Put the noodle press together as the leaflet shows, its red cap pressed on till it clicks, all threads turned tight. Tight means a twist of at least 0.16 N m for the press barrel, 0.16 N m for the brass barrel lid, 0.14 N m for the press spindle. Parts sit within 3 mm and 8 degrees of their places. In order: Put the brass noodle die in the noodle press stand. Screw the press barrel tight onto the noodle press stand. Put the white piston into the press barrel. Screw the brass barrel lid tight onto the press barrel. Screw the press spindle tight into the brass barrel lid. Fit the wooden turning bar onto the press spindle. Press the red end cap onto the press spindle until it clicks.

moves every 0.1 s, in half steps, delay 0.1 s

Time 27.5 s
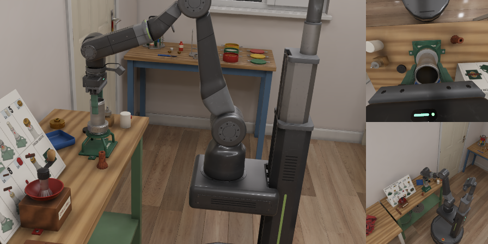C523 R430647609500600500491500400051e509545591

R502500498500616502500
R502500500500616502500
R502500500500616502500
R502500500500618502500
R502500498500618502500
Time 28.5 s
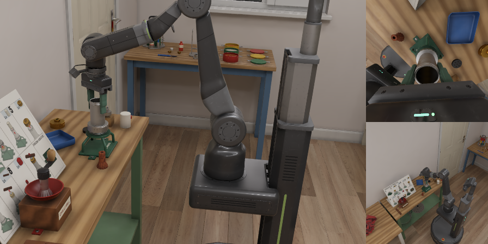C523 R429647609500600500431500573051e509545591

R504500499500568500500
R504500499500526500500
hold
hold
R504502499500498500511
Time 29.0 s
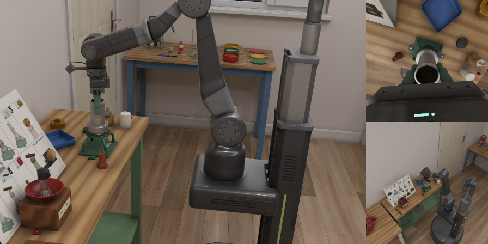C523 R429648609500600500478500597051e509545591

hold
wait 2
R502500500
hold
R500498500500492502500
R500498500500450500500
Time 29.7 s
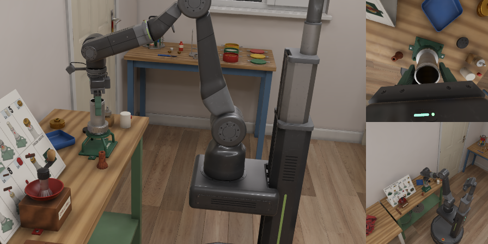C523 R430648609500600500477500597062e509545591

R502498500502406500500
R502498500502386500500
R502498498500382500500
R502498500500382500500
R502498500500382500500
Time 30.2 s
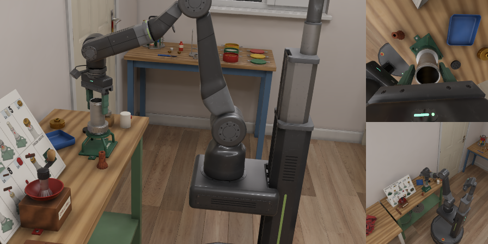C523 R430648609500600501420499560062e510545591

R502498500500382500500
R502500500500382500500
R502500500500382500500
R502498500500382500500
R502498500502382500500
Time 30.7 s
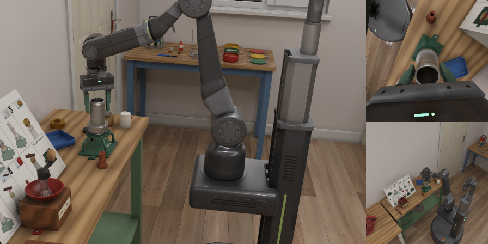C523 R430648609499600500416499446062e510545591

R502498500502382500500
R502498498500380500500
R500498500500382500500
R500500500502382500500
R502500500502382500500
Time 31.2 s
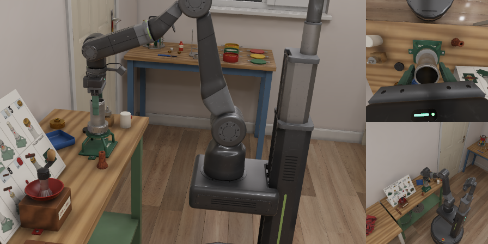C523 R430647609499600500511500401062e510545591

R502498500500382500500
R502498500500382500500
R502500500502382500500
R502498498502390500460
R502498498500430500460
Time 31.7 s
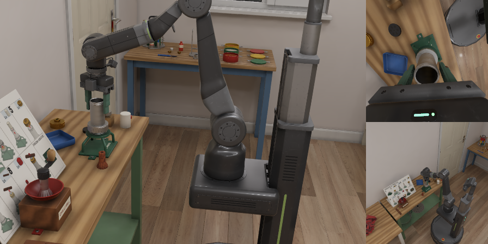C523 R430648609499600500594501465062e510545591

R502498500500474500460
hold
R502500500500500500460
R504500501500500500490
R504500501500510500490
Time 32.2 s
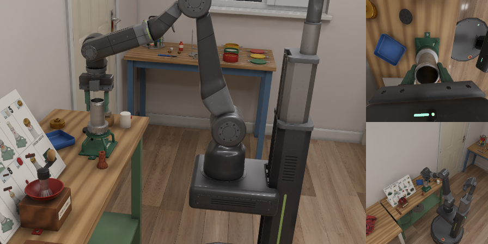C523 R429647609500600500600500496051e510545591

R504500501500550500490
R504500501500594500500
R504500501500616500500
R504500501500620500500
R504500501500620502500
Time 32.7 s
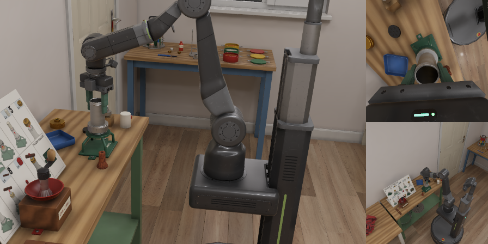C523 R429648609500600500582500442051e509545591

R504500501500620502500
R504500499500620502500
R504500499500620502500
R504500499500620500500
R504500499500620500500
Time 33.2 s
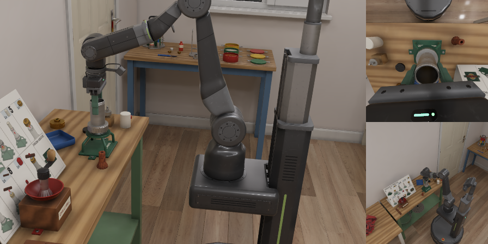C523 R429648609500600500485500401051e510545591

R504500499500620500500
R504500499498620500500
R504500499498620502500
R504500499500622502500
R504500499500622502500
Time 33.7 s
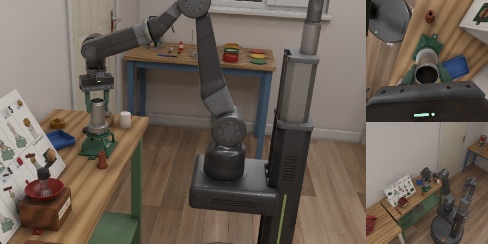C523 R429648609500600500405500469051e509545591

R502500498500620502500
R502500498500620502500
R502500498500620502500
R502500498500620502500
R502500498500612502511
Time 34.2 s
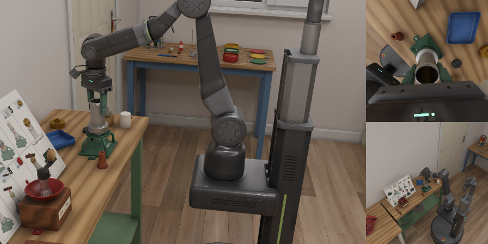C523 R430648609500600500430500572051e509545591

R502500498500570502500
R502500498500526502500
hold
hold
hold
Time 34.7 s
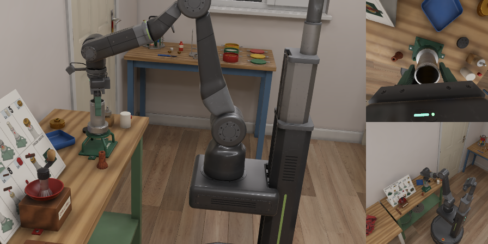C523 R430648609500600500477500597062e509545591

R502498500500492500500
R502498500500450500500
R502498500500406500500
R502500500500386500500
R502500500500382500500
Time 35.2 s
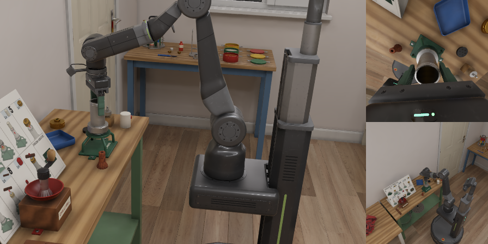C523 R430648609500600500444500583062e509545591

R500498500500382500500
R500498500500382500500
R502498500500382500500
R502500500500382500500
R502500500500382502500
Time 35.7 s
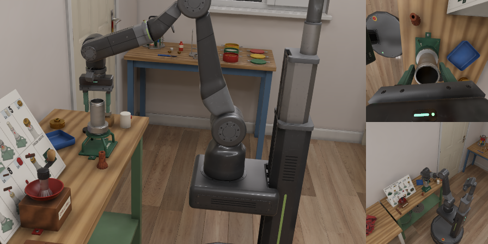C523 R430648609500600500401500487062e509545591

R502498500500382500500
R502498500502382500500
R502500498502380500500
R502498498500380500500
R502498500500382500500
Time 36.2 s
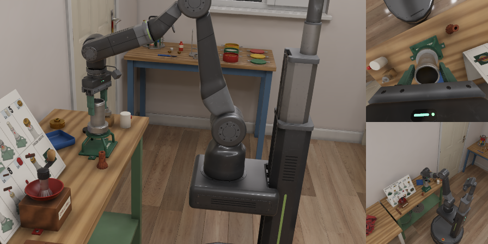C523 R430648609499600500467500405062e510545591

R502498502500382500500
R502498500500382500500
R500500500502382500500
R500500500502382500500
R502498498500382500500
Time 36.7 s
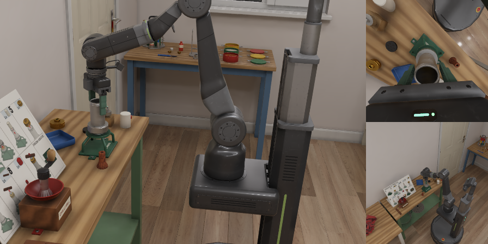C523 R430648609500600500570500429062e509545591

R502498500500390500460
R502498500500430500460
R502500500500474500460
hold
R502498500500502500460
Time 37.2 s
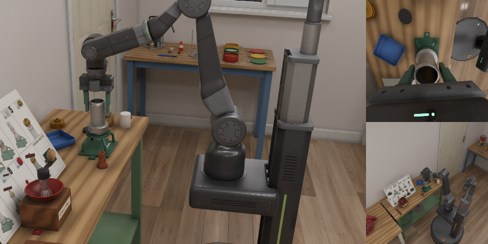C523 R429648609500600500600500496052e509545591

R504498501500502500490
R504498501500500500490
R504498501500500500490
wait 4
R504500501500550500500
R504500501500600500500
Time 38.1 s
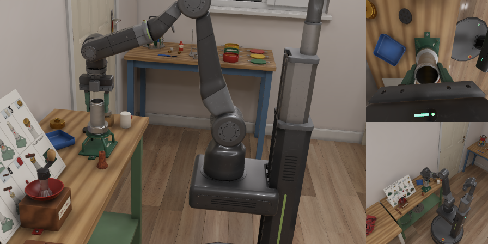C523 R429648609500600500600500496052e509545591

R504500501500618500500
R504500501500618500500
R504500501500620500500
R504500499500620500500
R504500499500620500500
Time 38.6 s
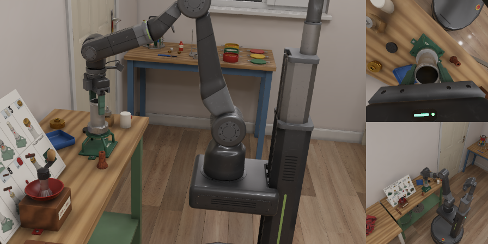C523 R429648609500600500549500413052e509545591

R504500499500620500500
R504500499500620500500
R504500499500620502500
R504500499500620502500
R504500499498620500500
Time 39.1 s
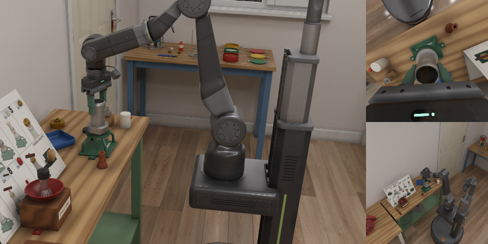C523 R429648609500600500444500417052e509545591

R504500499498620500500
R504500499498620502500
R504500499500620502500
R502500498500620502500
R502500498500620502500
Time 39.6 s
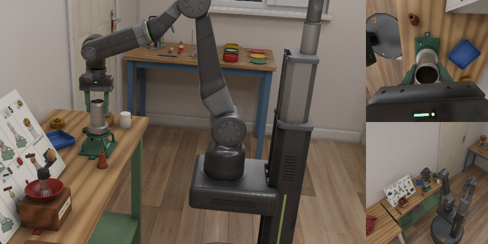C523 R429648609500600500401500513052e509545591

R502500498500620502500
R502500498500620502500
R502500498500612502510
R502500498500572502500
R502500498500528502500
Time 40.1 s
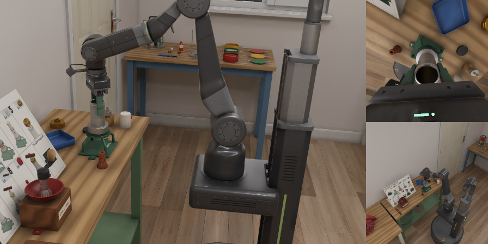C523 R430649609500600500457500590052e509546591

hold
hold
R502498500
R502498500500492500500
R502498500500452500500
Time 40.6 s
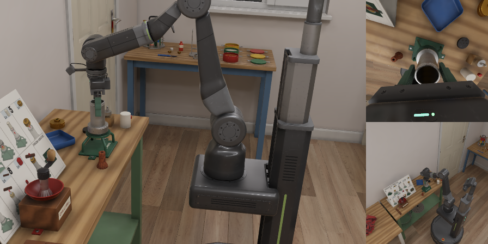C523 R430649609500600500477500597062e509545591

R502500500500408500500
R502500500500388500500
R502498500500384500500
R502498500500384500500
R502498500500384500500
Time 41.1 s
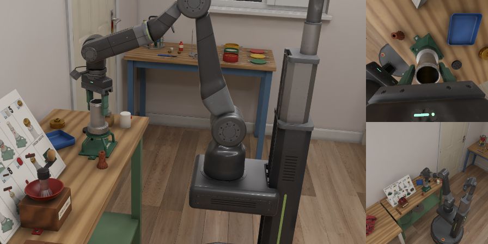C523 R430649609500600500415500553062e509546591

R500500500500382500500
R500498500500382502500
R502498500500384500500
R504498501502384500500
R502500498502384500500
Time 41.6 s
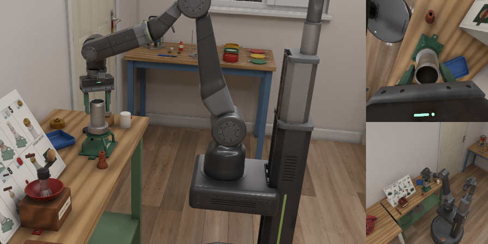C523 R430649609500600500414500448062e509545591

R502498498500384500500
R502500500500384500500
R502500502500384500500
R502498500500384500500
R500498500502384500500
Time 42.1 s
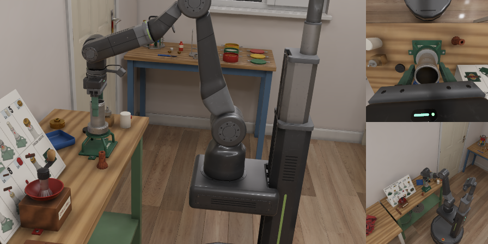C523 R430649609499600500506500400062e509545591

R500498500502382500500
R502500498500382500500
R502500498500384500500
R502498500502384500500
R502498500502384500500
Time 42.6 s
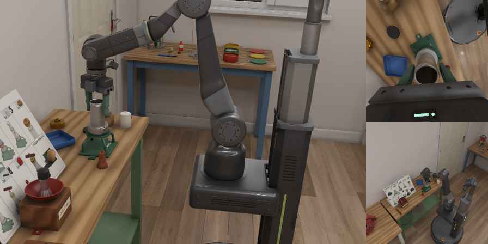C523 R430649609500600500591500460062e509545591

R502498500500392500460
R502498500500432500460
R502498500500476500460
R502500500500496500500
R502500500500500500460
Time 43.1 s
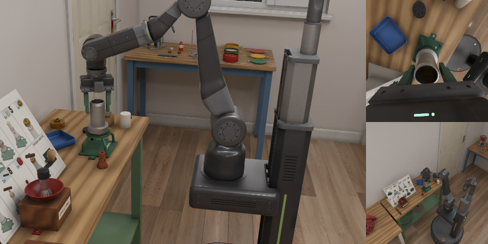C523 R430648609500600500595500532058e509545591

R502500500500500500490
R502500500500508500490
R502500500500550500490
R502500500500594500500
R502500500500614500500
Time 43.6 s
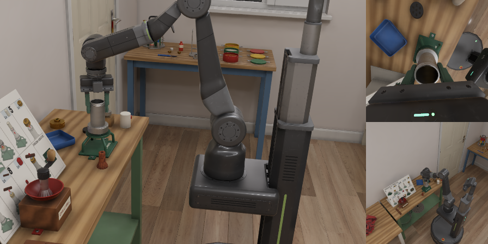C523 R429649609500600500599500517052e509546591

R504500501500618502500
R504500501500618502500
R504500501500618502500
R504500501500618502500
R504500501500618502500
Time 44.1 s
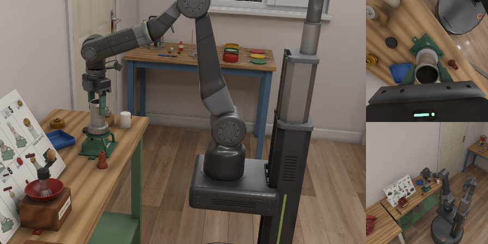C523 R429649609500600500561500421052e509546591

R504500501500620500500
R504500499500620500500
R504500499500618500500
R504500499500618500500
R504500499500618500500
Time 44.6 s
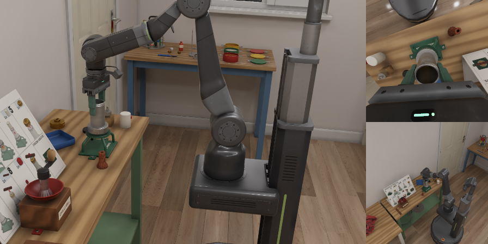C523 R429649609500600500456500410052e509546591

R504500499500618500500
R504500499500618502500
R504500499500618502500
R504500499500618502500
R502500498500618502500
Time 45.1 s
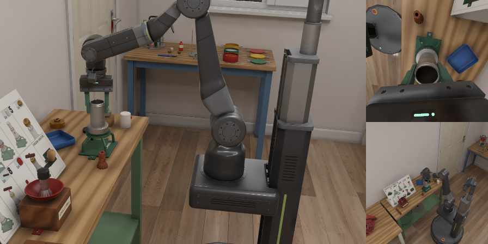C523 R429649609500600500400500500052e509546591

R502500498500618502500
R502500498500610502500
R502500498500570502500
R502500498500528502500
hold
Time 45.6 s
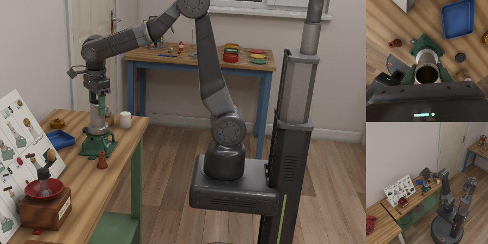C523 R430649609500600500441500581052e509546591

hold
R502500498500500500517
hold
hold
hold
hold
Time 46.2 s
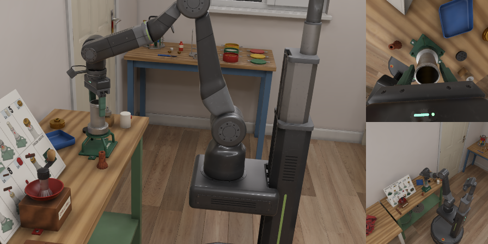C523 R430649609500600500443500583063e509546591

hold
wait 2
R502478500
R502456500
R504438503500500502500
R505432507502498502500
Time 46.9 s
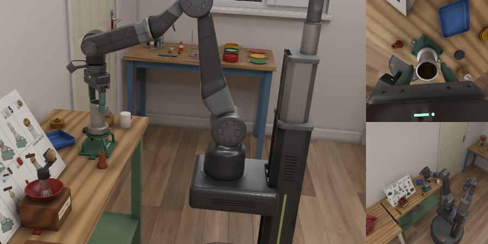C523 R430643609500600500443500582068e511545591

R509446524503488509500
R514472545504474515500
R517490559511458522500
R518500565518446529500
R518510567526440530500
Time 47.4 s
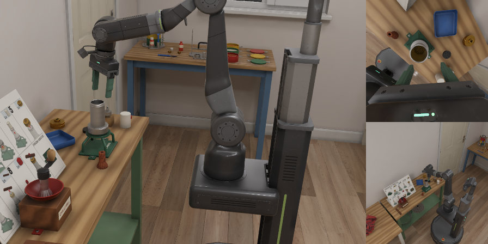C523 R432634619486599504426487566068e522542592

R520518568532436527500
R522532572536430516500
R527544577540422502500
R528554581542418490500
R532556582543416482500
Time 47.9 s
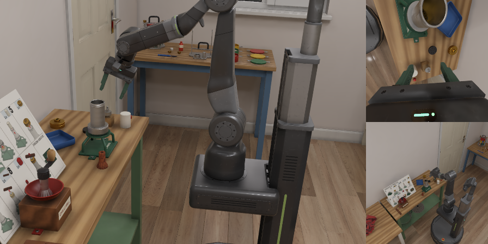C523 R438642639465592516407464499068e530541594

R532556582544414476500
R532556582542416476500
R529558575534428479500
R527558563525442482500
R517552537516464488500
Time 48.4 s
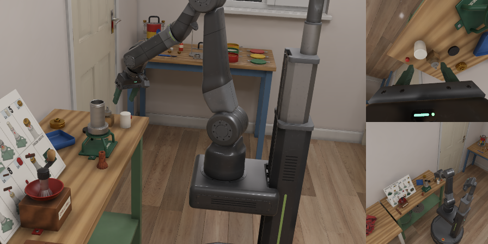C523 R446658660468592523431494428068e520543601

R506540515
R502520502502498500500
hold
R502500498
hold
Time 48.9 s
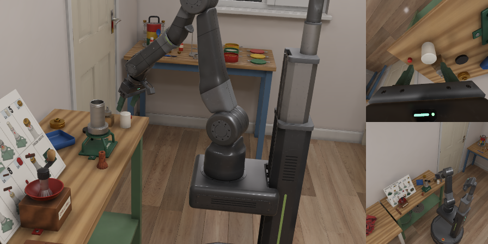C523 R448665664468592524439500421068e514545606

R500500498
R497510493
R496522487500498498500
R498528490
R501528496
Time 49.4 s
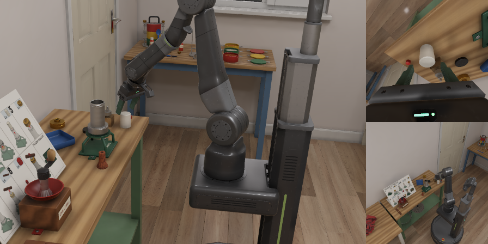C523 R447669662469592524439500420068e512546607

R500518498
hold
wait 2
R500498500500500500460
R500498500500500500460
R502498500500500500460
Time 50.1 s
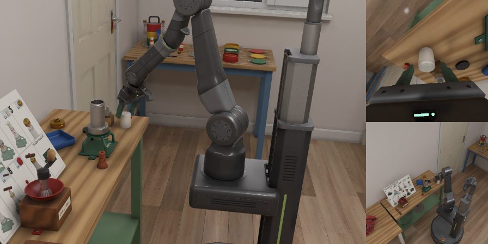C523 R447672662469592524440500420068e509547608

hold
R500498498500502500460
R500500498500502500490
R500488498500500500490
R501468496500498500490
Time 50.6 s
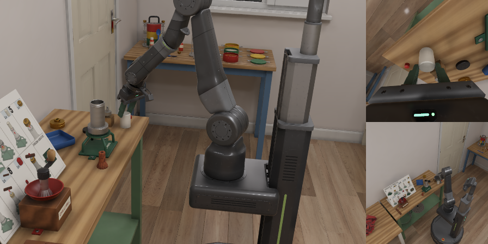C523 R447672662469592524439500421042e509547608

R496444483500496500500
R488422460500490500500
R479408438500482500500
R475402425498478500500
R473400421498476500500
